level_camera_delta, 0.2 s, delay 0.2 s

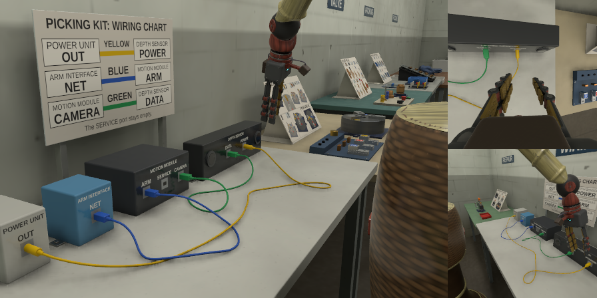R 154 228 1327, -5 95 32, 48 -26 84, 50. Base. Camera 405, 0 25 97, 100 -1 0

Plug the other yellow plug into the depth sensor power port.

R504495498499500500499 B500500500
